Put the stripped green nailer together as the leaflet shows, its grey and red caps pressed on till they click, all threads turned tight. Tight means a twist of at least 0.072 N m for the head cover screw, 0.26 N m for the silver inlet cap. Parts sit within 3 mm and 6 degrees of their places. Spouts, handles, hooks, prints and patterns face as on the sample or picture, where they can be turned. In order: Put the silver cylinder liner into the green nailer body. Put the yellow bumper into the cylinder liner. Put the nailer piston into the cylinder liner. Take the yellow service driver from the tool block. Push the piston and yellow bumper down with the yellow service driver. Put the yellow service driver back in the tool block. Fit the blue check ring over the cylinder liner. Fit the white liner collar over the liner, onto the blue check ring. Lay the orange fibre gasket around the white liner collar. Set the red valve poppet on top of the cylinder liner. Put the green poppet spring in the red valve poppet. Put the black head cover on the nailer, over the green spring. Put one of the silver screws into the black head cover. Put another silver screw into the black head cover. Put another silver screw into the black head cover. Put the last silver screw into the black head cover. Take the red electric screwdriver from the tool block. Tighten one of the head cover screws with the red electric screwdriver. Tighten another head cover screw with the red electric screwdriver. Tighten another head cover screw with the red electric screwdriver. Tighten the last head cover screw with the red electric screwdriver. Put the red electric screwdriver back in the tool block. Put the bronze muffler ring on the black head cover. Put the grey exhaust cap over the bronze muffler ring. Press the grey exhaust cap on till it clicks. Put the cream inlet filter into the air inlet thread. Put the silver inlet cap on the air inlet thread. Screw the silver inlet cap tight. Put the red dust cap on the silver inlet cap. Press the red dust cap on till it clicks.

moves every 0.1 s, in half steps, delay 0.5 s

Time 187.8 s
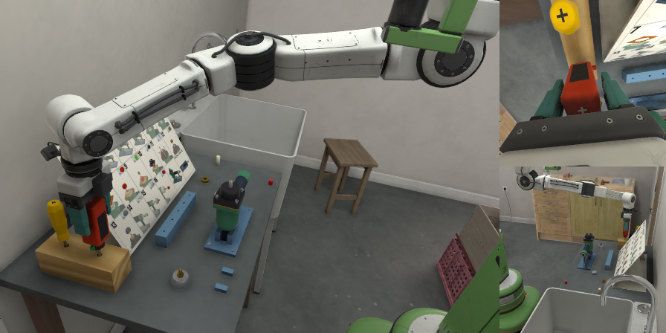C531 R431622379500600500523500597061e505538414

hold
hold
hold
hold
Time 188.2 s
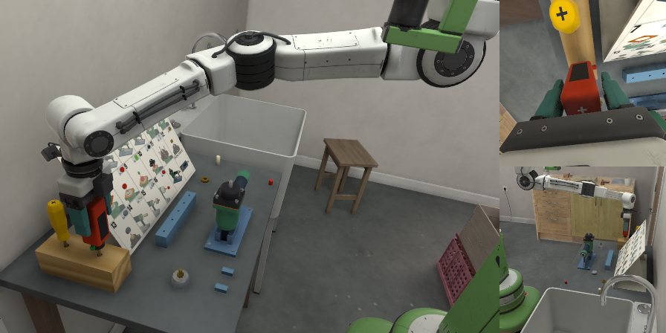C531 R431622379500600500523500597061e505538414

hold
hold
R500486500
R500470500
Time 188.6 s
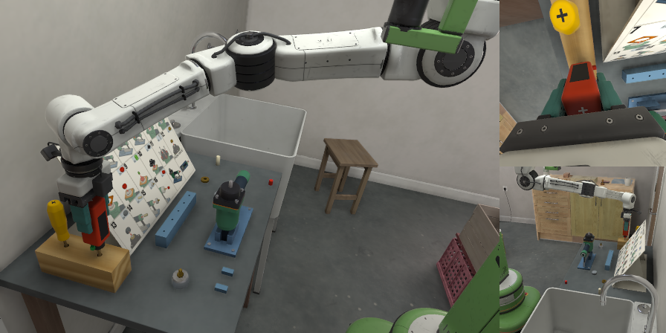C531 R431622379500600500523500597046e505538414

R500446500
R500430500
R500422500e498450521
R505422503e500448527
R530426520e505440565
R560432540e517436603
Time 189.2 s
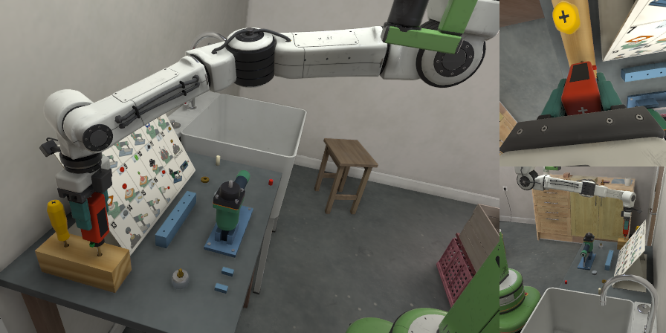C531 R431618379500600500523500597046e505536415

R582444556e530438621
R591454558e539446617
R593458559e546448607
R592460561e552448596
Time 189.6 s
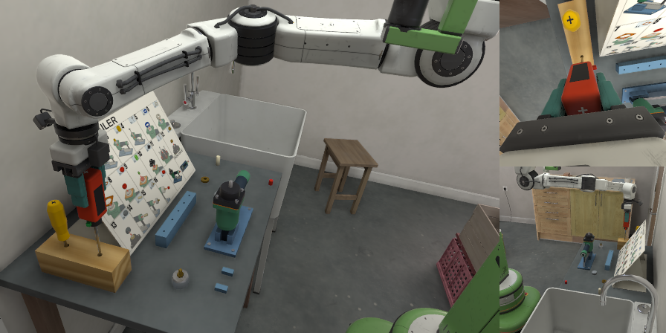C531 R432603379500600500523500597046e505527420

R592460561e557450590
R592460561e561454583
R593460559e567456580
R593462559e572456573
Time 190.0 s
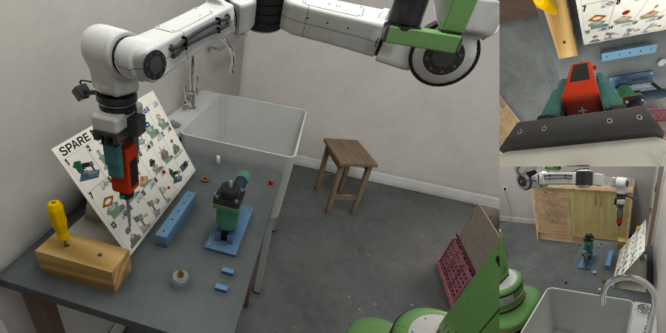C531 R449592390500600500523500597046e510514443

R592462561e579456570
R592462561e583458565
R591468558e583484565
R583480552e581510566
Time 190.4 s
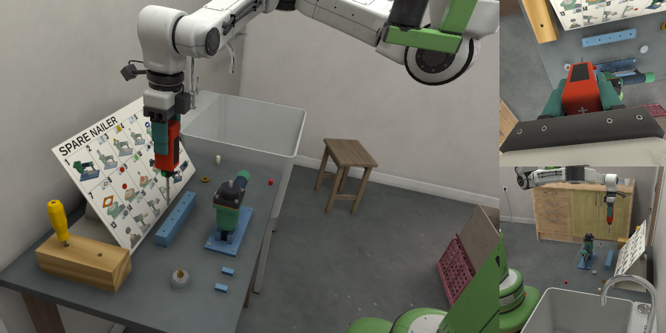C531 R468584403500600500523500597046e522504462

R554502535
R525518517
R507518504
R502506501
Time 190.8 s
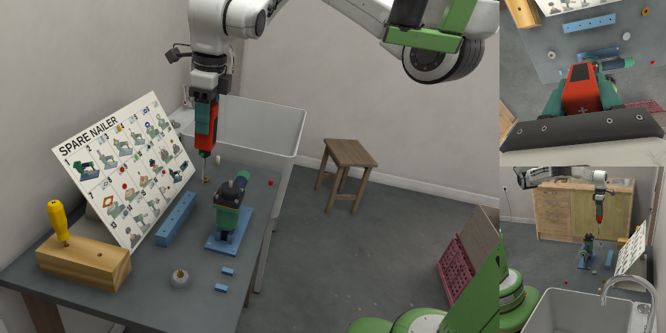C531 R487576416500600500523500597046e538495477

hold
hold
R500506500
R501514498
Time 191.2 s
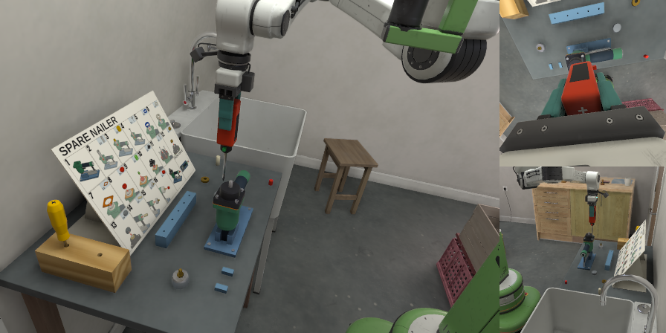C531 R497578422500600500523500597046e550497486

R501516498
R500514500
R500516500
R500522500
hold
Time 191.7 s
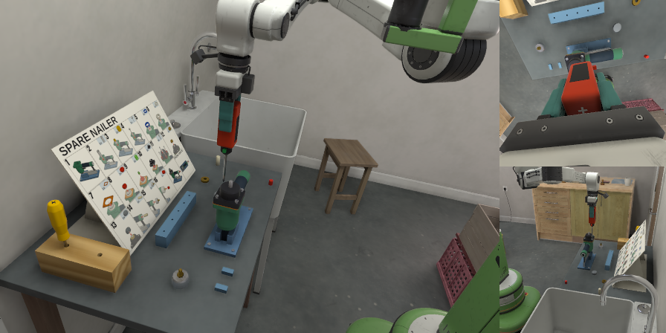C531 R497578422500600500523500597046e549498487

R502522501
hold
hold
hold
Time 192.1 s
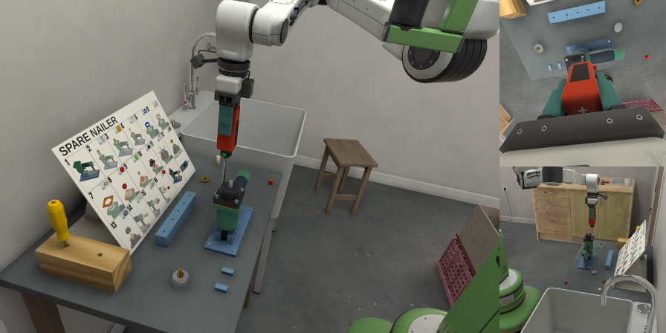C531 R497581422500600500523500597046e549500487

hold
hold
hold
hold
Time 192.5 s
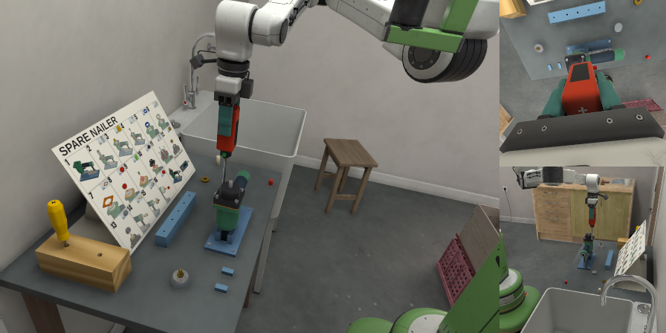C531 R497581422500600500523500597046e548500487

hold
hold
hold
hold
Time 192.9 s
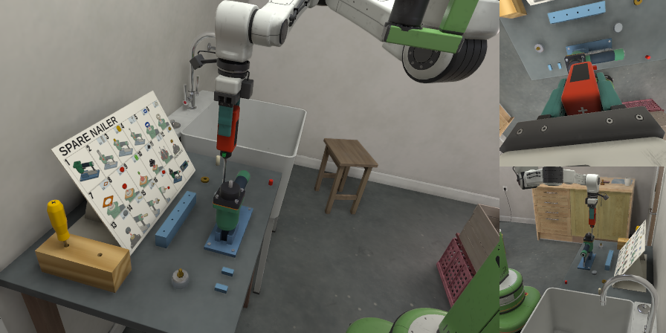C531 R497581422500600500523500597046e548500487

hold
hold
hold
hold
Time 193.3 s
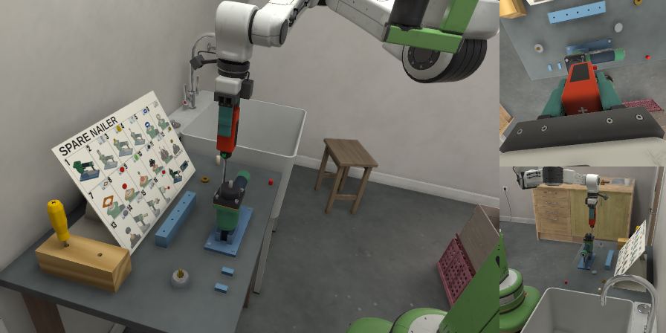C531 R497581422500600500523500597046e548500487

hold
hold
hold
hold
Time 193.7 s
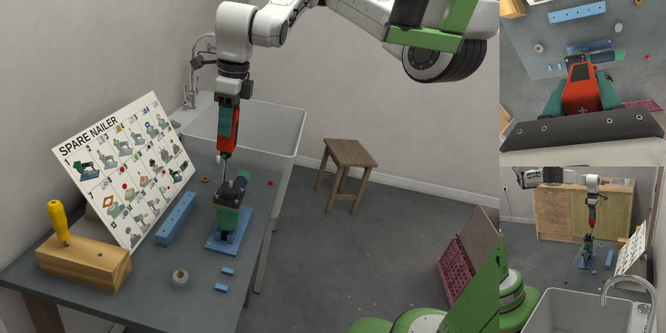C531 R497581422500600500523500597046e548500487

hold
hold
hold
hold
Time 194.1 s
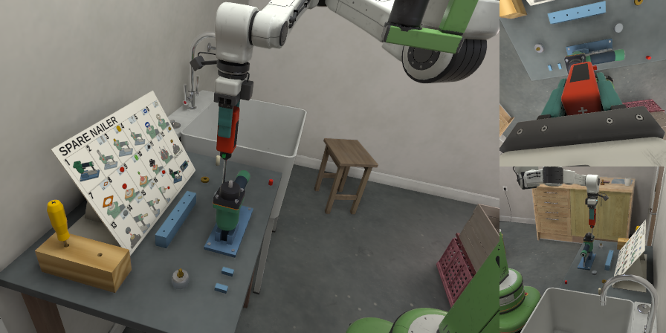C531 R497582422500600500523500597046e548501487

hold
hold
hold
hold
